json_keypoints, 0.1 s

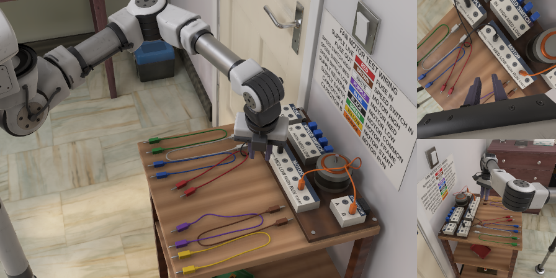R 674 -272 941, 17 17 -97, 71 -70 0, 24. Base. Camera 80 -944 1802, 41 61 -68, 83 -56 -1
{"arm": {"points": [653.8, -292.4, 1057.4, 658.2, -256.7, 940.8, 689.9, -287.8, 940.9]}, "base": [0.0, 0.0, 0.000]}

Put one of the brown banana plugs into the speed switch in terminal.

{"arm": {"points": [660.3, -292.0, 1061.9, 644.9, -275.1, 942.0, 684.5, -295.2, 942.3]}}
